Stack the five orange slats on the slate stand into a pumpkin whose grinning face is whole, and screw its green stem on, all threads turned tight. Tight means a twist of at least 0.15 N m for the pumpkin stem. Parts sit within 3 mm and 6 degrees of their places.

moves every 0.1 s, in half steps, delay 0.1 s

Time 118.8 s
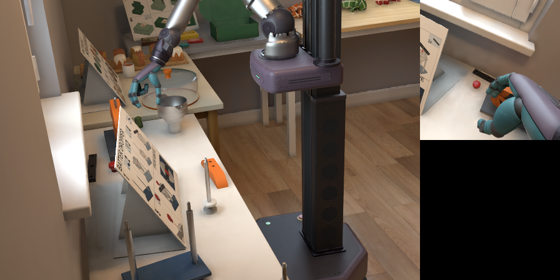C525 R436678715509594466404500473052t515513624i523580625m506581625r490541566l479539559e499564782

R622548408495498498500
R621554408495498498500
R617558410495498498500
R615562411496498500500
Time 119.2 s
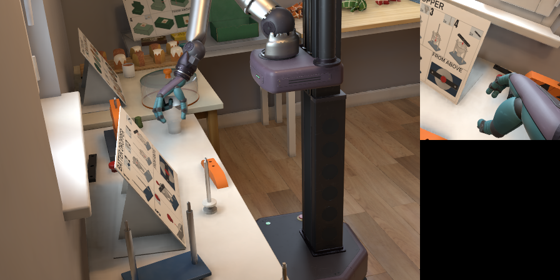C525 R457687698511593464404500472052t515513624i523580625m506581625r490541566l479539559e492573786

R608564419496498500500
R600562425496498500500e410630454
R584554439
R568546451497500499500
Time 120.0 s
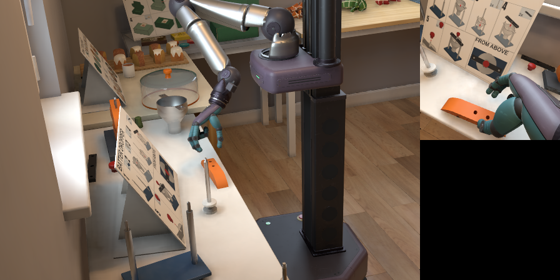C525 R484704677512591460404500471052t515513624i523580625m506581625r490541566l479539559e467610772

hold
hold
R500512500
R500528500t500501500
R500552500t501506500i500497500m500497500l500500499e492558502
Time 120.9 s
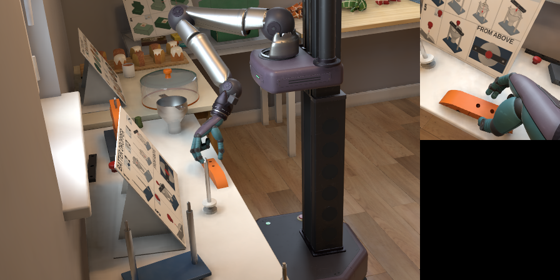C525 R484715677512591460404500471045t515518624i523577625m506578625r490541566l479539559e465622771

R503528501
R501514502
Rt500499500i499500500
hold
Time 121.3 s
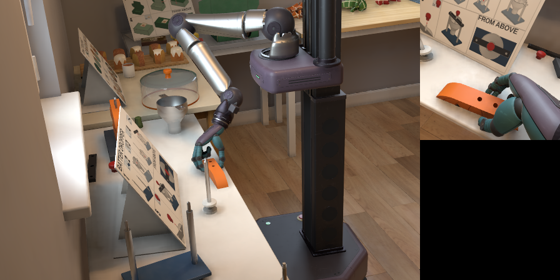C525 R484722677512591460404500471046t515517624i524578625m506578625r490541566l478539560e465627770

Rt500505500i500495500m500495500
Rt500505500
Ri500495500m500495500
Rt500504500i500495500m500495500
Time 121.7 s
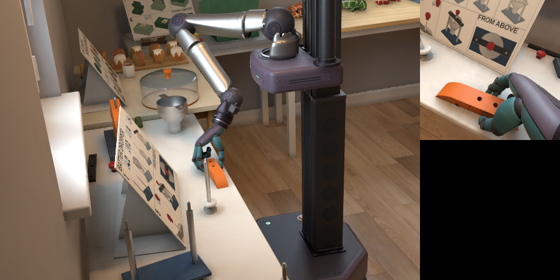C525 R484722677512591460404500471038t515521624i524573625m506573625r490541566l478539560e465627770

Rt500504500i500495500m500495500
Ri500495500m500495500
Rt500506499i499498499m500497499l501500499
Rt502519495i499492498m500492497r500500498l501500497
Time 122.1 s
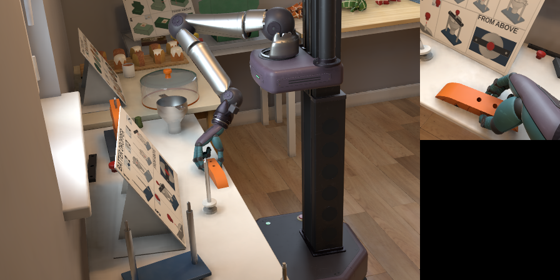C525 R484722677512591460404500471033t515522625i524570626m506570626r490541566l479539560e465627770

Rt503531489i498486496m499487494r500500497
Rt503533488i498484496m499485494
Rt503533488i498482495m499483493r500500497l501500497
Rr500500497
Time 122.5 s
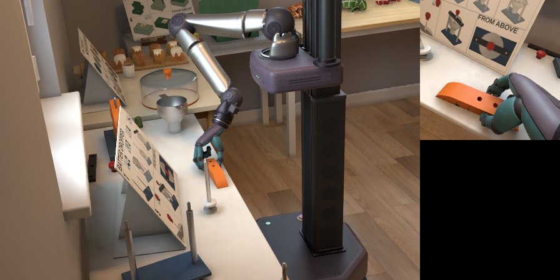C525 R484722677512591460404500471030t515525624i523570625m506570625r490541563l479539557e465627770

hold
Rr500500497l500500498
hold
hold
R500488500i498483495r499501498l500501498
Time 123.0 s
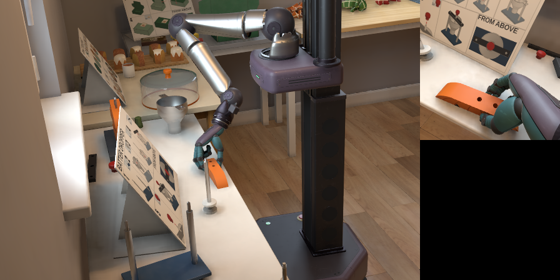C525 R484722677512591460404500471030t515524624i524569625m506569625r491540559l479539553e465627770

R499476503
R494456505e504456514
R486440513r500501499l500501499e511434524
R473418522e522402534
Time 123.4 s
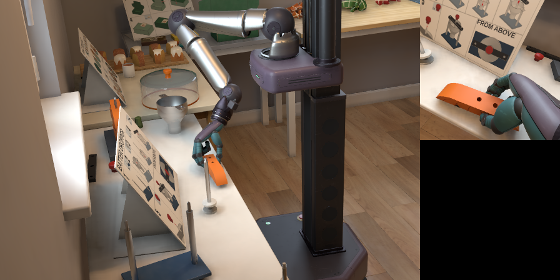C525 R483716678512591460404500471030t515524624i524569625m506569625r490541557l479540552e466621772

R463404530e536374545
R447394542r500501499l500501499
R432392554500502500500
R418398565
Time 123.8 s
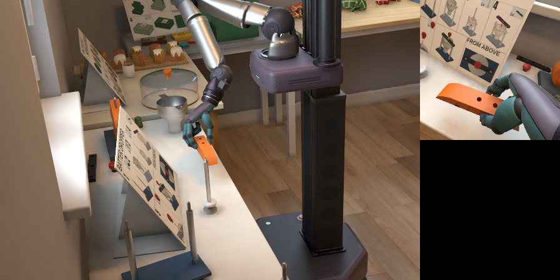C525 R476701683512591460404500471030t515524624i524569625m506569625r490542556l478542551e471604778

R409408574
R399420581
R392430586500502500500
R387436588
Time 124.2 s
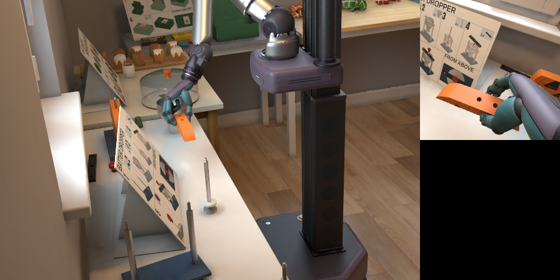C525 R459685696512591460404500472030t515524624i524569625m506569625r490542556l478542551e489577786

R385442589
R384446592498502501500
R384452592
R382458593
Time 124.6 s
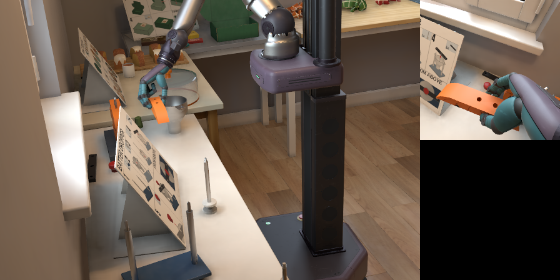C525 R438675712511591460404500473030t515524624i524569625m506569625r490542556l478542551e500566787

R380466593501502502500
R380476593
R380484593
R387492588e455536494
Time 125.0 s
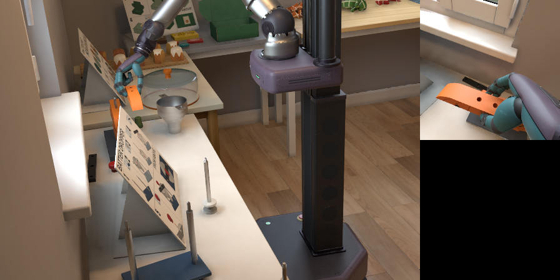C525 R417670728511591460403500474030t515524624i524569625m506569625r490542556l478542551e500567786

R395498582e454542495
R412500567e456542496
R429500555e462540500
R451500541e474532501
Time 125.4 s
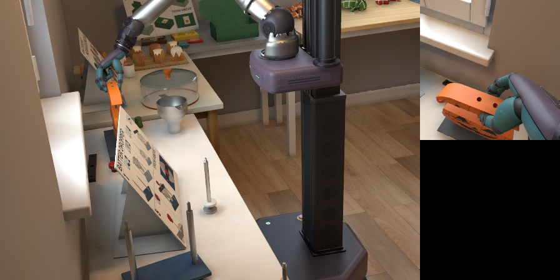C525 R398670742511591460403500474030t515524624i524569625m506569625r490542556l478542551e492574786

R469500528
R484498514
hold
R500498500
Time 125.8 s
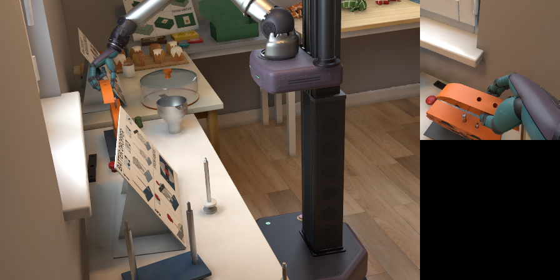C525 R392670747510591460403499474030t515524624i524569625m506569625r490542556l478542551e488578786

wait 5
R501496497
hold
hold
hold
R512500497499500498500
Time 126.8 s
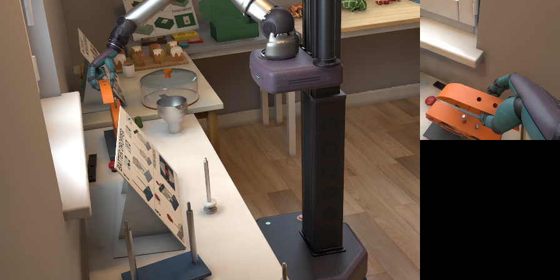C525 R392670747510591460403499474030t515524624i524569625m506569625r490542556l478542551e488578786

R523502492497500499500
R538506487496502497500
R545508483495502498500
R537510485
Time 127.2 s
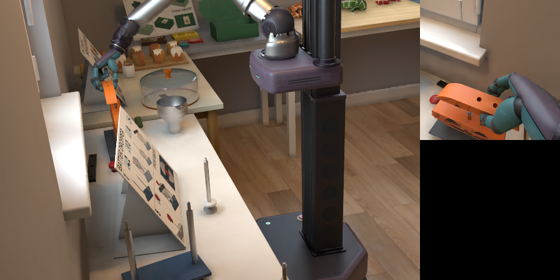C525 R397671745511590458403500475030t515524624i524569625m506569625r490542556l478542551e490576787

R524512491497500499500
R512512497
R505512497
R504510498
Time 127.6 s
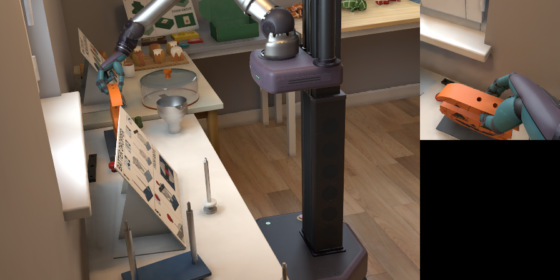C525 R400673744511590457403500475030t515524624i524569625m506569625r490542556l478542551e491577789

R502506499
R502502499
R502500499
hold
hold
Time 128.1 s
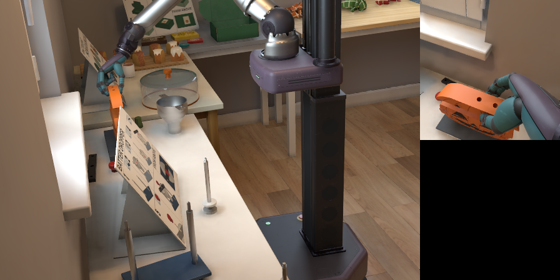C525 R400674743511590457403500475030t515524624i524569625m506569625r490542556l478542551e491578789

hold
R503500501
R503502501
R503504501
R502504499
R502504499
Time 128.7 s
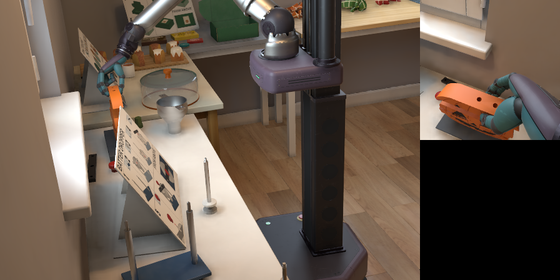C525 R400675744511590457403500475030t515524624i524569625m506569625r490542556l478542551e491578789

R502504499
R501502497
R499502498
R499502498
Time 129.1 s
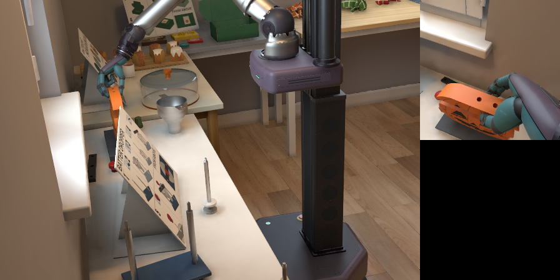C525 R400676743511590457403500475030t515524624i524569625m506569625r490542556l478542551e490579789

R502504499
hold
hold
hold
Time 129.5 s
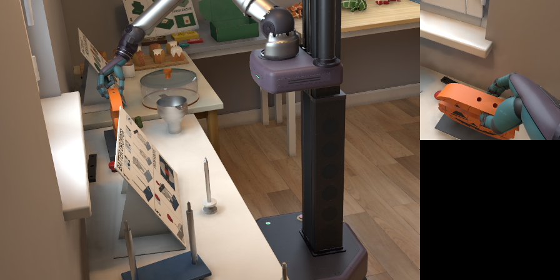C525 R400677743511590457403500475030t515524624i524569625m506569625r490542556l478542551e490579789

R502500499
R502504499
R502510499
R502516499
R503520501
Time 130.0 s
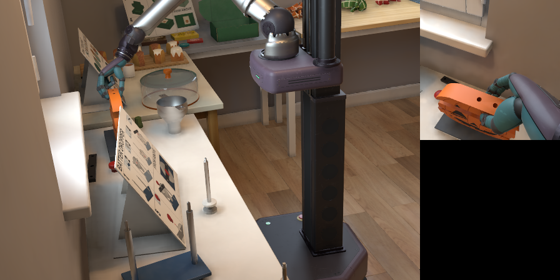C525 R400678743511590457403500475030t515524624i524569625m506569625r490542556l478542551e490580790

R503520501
R503520501
R502516499
R502512499
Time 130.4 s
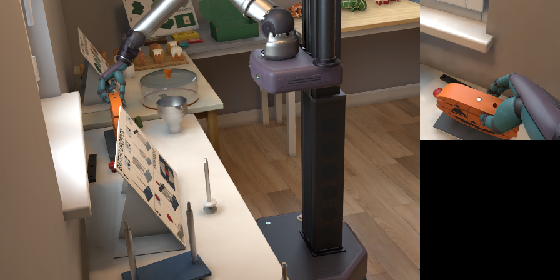C525 R400682743511590457403500475030t515524624i524569625m506569625r490542556l478542551e488583791

R502508499
hold
hold
Rt503525492i498487496m500488496
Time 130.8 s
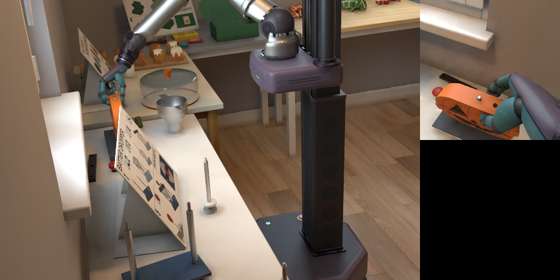C525 R400683743511590457403500475030t515524624i524569625m506569625r490542556l478542551e488584791

Rt501509498i499495499m500496499
Rt500499500i500501500m500501500
R504500498t500497500i500503500m500503500
Rt500495500i500505500m500505500
Rt500492500i500508500m500508500r500500503l500498504
Rt500494500i500506500m500506500r500499505l500499503
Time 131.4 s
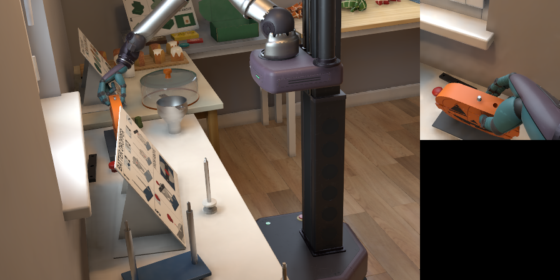C525 R400684743511590457403500475039t515520624i524574625m506574625r490542556l478542551e488584791

R502500499t500497500i500502500m500502500r500498510l501498506
R502500499i500501500m500501500l501499503
R502496499r499500507l500500502
R502486499t500499500i500502500m500502500r499500506l500500502
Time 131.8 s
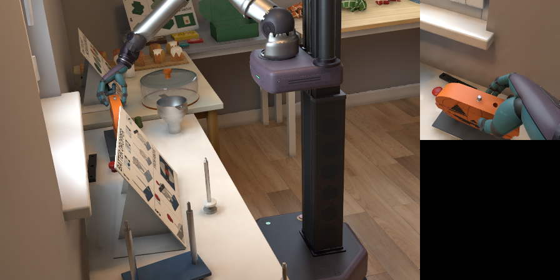C525 R400684743511590457403500475047t515515624i524578625m506578625r490540565l479540556e488584791

R502470499i500501500m500501500
R502454499t500498500i500502500m500502500r500500499
R504442498m500501500r501500498l500500502
R502440499
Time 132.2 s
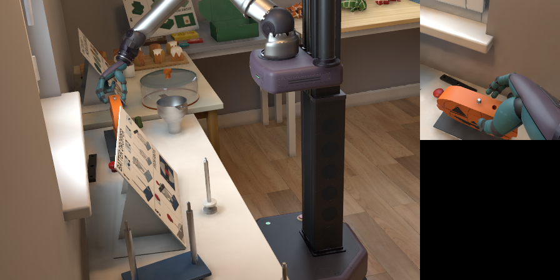C525 R400678743511590457403500475050t515514624i524580625m507580625r489540569l478539558e490580790

R502446499r500500498
R502458499
R502474499
hold
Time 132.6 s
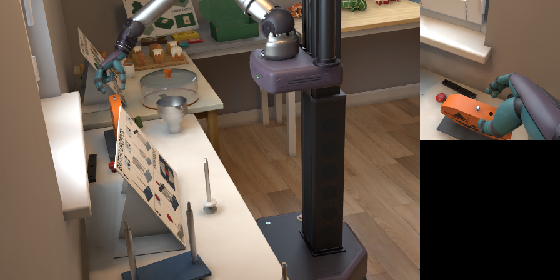C525 R400670743511590457403500475052t515514624i524580625m507580625r490540567l478540560e492575788

hold
hold
R505498506503500501500
R508500518505500502500i500499500
R514502535508500503500
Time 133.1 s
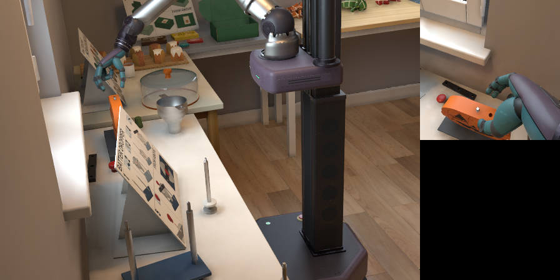C525 R400669744511590458403500475052t515514624i524580625m507580625r490540566l478540560e493574787

R521506550511500504500
R525514568515500504500
R531522580520500506500t500501500m500499500
R535536594525502506500
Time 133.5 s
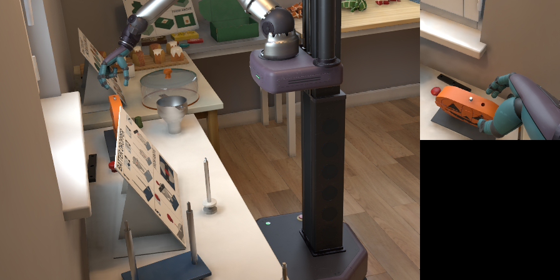C525 R403670752509592463403500475051t515514624i524580625m507580625r490540566l478540560e496573789

R538548599528502507500
R536564596529502506500
R533576584530500508500
R526584565529500506500
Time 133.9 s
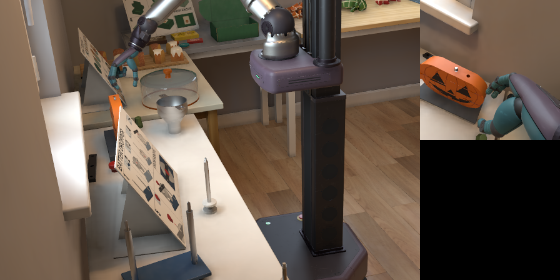C525 R408679769505597478403500476050t515514624i524579625m507579625r490540566l478540560e500573794

R522582552527502505500
R515574533522502505500
R511564519518500505500
R506548508513500505500
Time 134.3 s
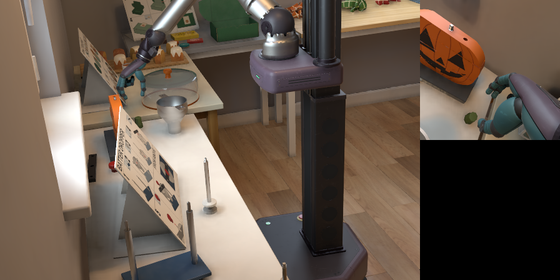C525 R412695781501600495403500477050t515514624i524579625m507579625r490540566l478540560e498580798

R504534505
R503518501505500502500
hold
hold
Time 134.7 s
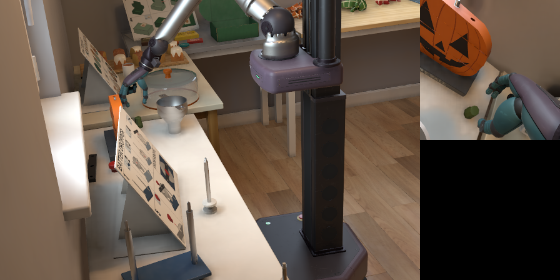C525 R412701782500600500403500477050t515514624i524579625m507579625r490540566l478540560e496582798

hold
R502512499
R502528499
R502552499t501507500i500497500m500497500r500500499l501500499
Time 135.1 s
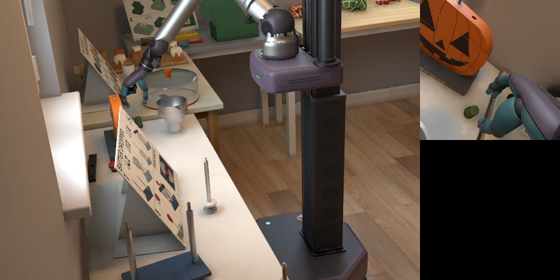C525 R412701782500600501403500476050t515514624i524579625m507579625r490540566l478540560e496583798

R502568499500502500500t500505500i500495500m500495500r501500500l501499500
R502570499t500503500i500498500m500498500
R504562498t501511498i499494499m500494498r500500498l500500499
R502544499500500500500t500504500i500498500m500498500r499500500l500501500
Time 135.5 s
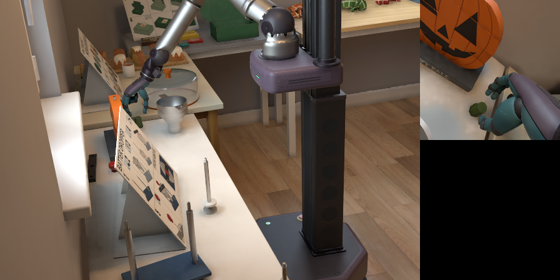C525 R412712782500600500403500477042t515519624i524576625m506576625r491540566l479539559e493591801

R502526499t501511498i500494499m500494499r499500498l500501498
R502512499t499494501i501501501m500502501r500500501l500500501
hold
Rm500503501
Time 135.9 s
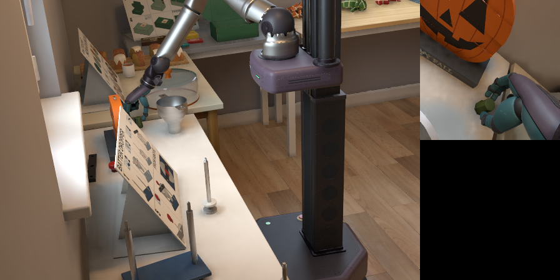C525 R412718782500600500403500477029t516527623i524571625m506571624r490540565l479540558e491597803

Rt500504501i500494500m500496501
Rt500505500m500495500
Rt500506500i500493500m500495500
Rt500506500i500494500m500494500
